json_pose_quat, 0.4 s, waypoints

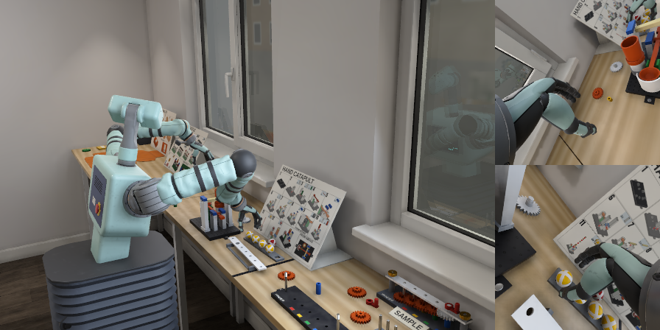R 520 -69 55, 0 0 -100, 99 11 0, 54, tips 13 6 104, 18 73 105, 3 73 105. L 501 351 218, 0 0 -100, -87 49 0, 57, tips 12 -5 105, 18 -74 105, 3 -74 105. Base. Camera -273 -1656 816, 43 86 -27, 89 -46 -3
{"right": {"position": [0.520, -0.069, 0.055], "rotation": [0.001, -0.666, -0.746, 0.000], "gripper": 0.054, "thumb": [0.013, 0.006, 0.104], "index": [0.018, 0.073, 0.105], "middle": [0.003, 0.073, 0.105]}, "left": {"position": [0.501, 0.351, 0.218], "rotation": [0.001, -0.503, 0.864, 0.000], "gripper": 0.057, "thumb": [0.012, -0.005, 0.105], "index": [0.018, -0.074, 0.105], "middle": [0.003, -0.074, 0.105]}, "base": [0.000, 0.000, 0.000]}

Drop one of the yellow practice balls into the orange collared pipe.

{"right": {"position": [0.520, -0.069, 0.031], "gripper": 0.041, "thumb": [0.013, 0.013, 0.104], "index": [0.018, 0.068, 0.105], "middle": [0.003, 0.069, 0.105]}, "left": {"thumb": [0.013, -0.004, 0.105]}}
